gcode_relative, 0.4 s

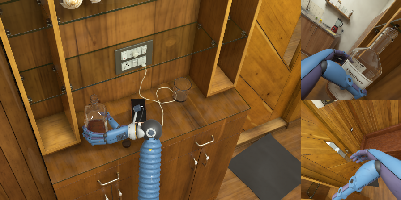R 574 -55 555, 51 80 -30, 76 -59 -27, 116, tips 15 -27 139, 23 111 142, 6 111 142, -11 111 137. L 382 887 123, 29 95 -14, 96 -29 -1, 87, tips 14 14 141, 22 -87 142, 5 -89 142, -11 -89 138. Camera -402 411 1331, 62 19 -76, 33 -94 3

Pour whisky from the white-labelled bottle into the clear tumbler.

T2 G91 G1 X24.3 Y-30.6 Z0.5 A1.6 B10.1 C1.1 S72.3
